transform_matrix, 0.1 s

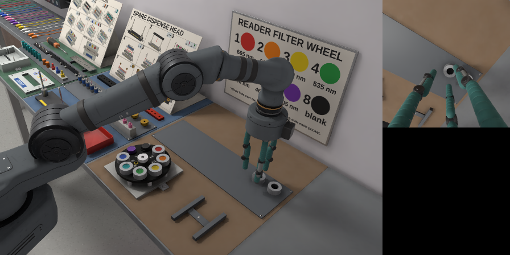R 535 -435 48, -1 1 -100, 79 -61 -1, 51. Base. Camera -197 -570 705, 73 35 -59, 44 -90 3
matrix: 0.608 0.794 -0.013 0.535 0.794 -0.608 0.007 -0.435 -0.002 -0.014 -1.000 0.048; gripper: 0.051
base: 0.000 0.000 0.000

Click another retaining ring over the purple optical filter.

matrix: 0.594 0.805 -0.001 0.541 0.805 -0.594 0.005 -0.445 0.004 -0.003 -1.000 0.043
